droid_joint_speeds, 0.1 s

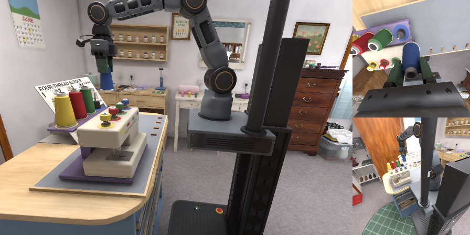R joints -13 21 87 -1 73 10, 524 75 351, -1 0 -100, 6 -100 0, 38. Torso joints 579. Base. Camera 179 744 406, 8 -94 -33, -99 -10 5

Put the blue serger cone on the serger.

[-0.10, 0.39, -0.56, 0.00, 0.17, 0.10, 0.72, 0.000, 0.000, 0.000, 0.00]
